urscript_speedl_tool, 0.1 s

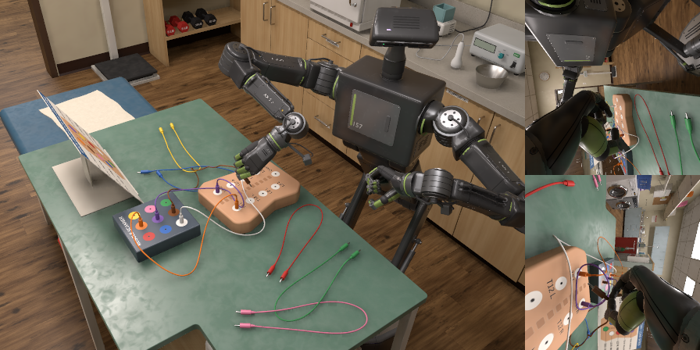R -60 937 1185, -66 68 32, -44 1 -90, 0, tips 18 36 107, 19 49 108, 6 45 62, -10 43 56, -22 42 51. L 290 901 1035, -73 68 4, -5 1 -100, 12, tips 18 -28 106, 18 -66 107, 7 -44 74, -10 -41 66, -21 -39 60. Base. Camera 1989, 1 62 78, 100 -1 0

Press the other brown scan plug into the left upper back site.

speedl(in_tool([0.098, 0.006, 0.037, -0.26, -0.18, -0.23]), a=5) # right
rq_move(254) # right
set_thumb([0.000, 0.000, 0.000]) # right
set_index([0.000, 0.000, 0.000]) # right
set_middle([0.000, 0.000, 0.000]) # right
set_ring([0.000, 0.000, 0.000]) # right
set_little([0.000, 0.000, 0.000]) # right
speedl(in_tool([0.003, 0.002, -0.003, 0.00, 0.00, 0.00]), a=5) # left
rq_move(223) # left
set_thumb([0.000, 0.000, 0.000]) # left
set_index([0.000, 0.000, 0.000]) # left
set_middle([0.000, 0.000, 0.000]) # left
set_ring([0.000, 0.000, 0.000]) # left
set_little([0.000, 0.000, 0.000]) # left
set_base([0.000, 0.000, 0.00])
